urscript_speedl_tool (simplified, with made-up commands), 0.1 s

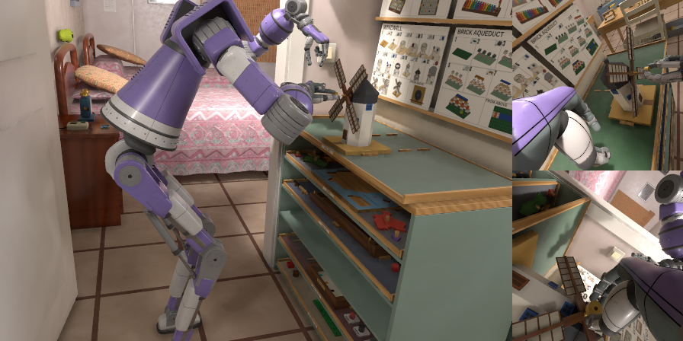R 273 235 1400, 97 3 26, -26 -2 97, 18, tips 16 30 124, 24 64 125, 6 62 125, -10 42 56. L 234 151 1624, 0 100 0, -88 0 47, 16, tips 15 -25 124, 15 -69 126, 6 -43 74, -10 -40 66. Base. Camera 1235, 2 35 94, 100 -5 0

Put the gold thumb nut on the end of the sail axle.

right: speedl(in_tool([0.002, 0.004, 0.010, -0.02, -0.06, 0.00]), a=5)
right: rq_move(247)
right: set_thumb([0.000, 0.000, 0.000])
right: set_index([0.000, 0.000, 0.000])
right: set_middle([0.000, 0.000, 0.000])
right: set_ring([0.000, 0.000, 0.000])
left: speedl(in_tool([0.000, 0.000, 0.000, 0.00, 0.00, 0.00]), a=5)
left: rq_move(213)
left: set_thumb([0.000, 0.000, 0.000])
left: set_index([0.000, 0.000, 0.000])
left: set_middle([0.000, 0.000, 0.000])
left: set_ring([0.000, 0.000, 0.000])
set_base([0.000, 0.000, 0.00])
